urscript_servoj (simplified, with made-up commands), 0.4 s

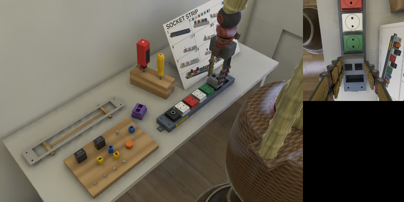R joints 1 10 46 109 -1 15 -107, 431 -7 85, 0 0 -100, 96 29 0, 47. Torso joints 260. Base. Camera -268 649 879, 62 -31 -72, -44 -90 0
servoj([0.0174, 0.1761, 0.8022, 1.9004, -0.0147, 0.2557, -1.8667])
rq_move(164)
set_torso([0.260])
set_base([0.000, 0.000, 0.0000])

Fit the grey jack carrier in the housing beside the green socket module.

servoj([0.0218, 0.1874, 0.8069, 1.8921, 0.0148, 0.2443, -1.8963])
rq_move(181)
